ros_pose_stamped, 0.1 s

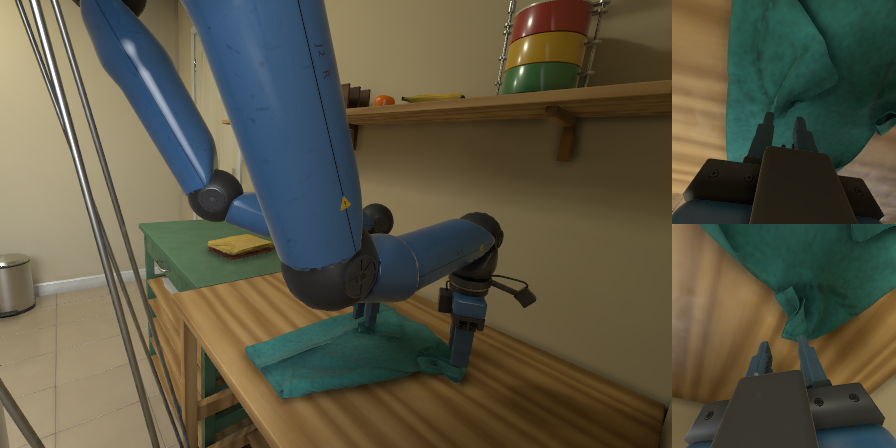R 534 -222 69, 4 0 -100, 83 56 3, 37. L 505 -13 51, 1 2 -100, 0 -100 -2, 28. Base. Camera 6 -445 397, 65 73 -21, 75 -65 8
right_pose: {position: {x: 0.5345, y: -0.2216, z: 0.0689}, orientation: {x: 0.469, y: 0.883, z: 0.006, w: 0.017}}
right_gripper: {position: 0.0370}
left_pose: {position: {x: 0.5048, y: -0.0126, z: 0.0510}, orientation: {x: -1.000, y: -0.002, z: -0.007, w: 0.010}}
left_gripper: {position: 0.0280}
base: {forward: 0.0000, left: 0.0000, turn_left: 0.000}

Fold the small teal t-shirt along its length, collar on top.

right_pose: {position: {x: 0.5356, y: -0.2210, z: 0.0625}, orientation: {x: 0.520, y: 0.854, z: 0.009, w: 0.012}}
left_pose: {position: {x: 0.5045, y: -0.0158, z: 0.0414}, orientation: {x: -1.000, y: -0.001, z: -0.006, w: 0.030}}
base: {forward: -0.0001, left: 0.0000, turn_left: 0.000}
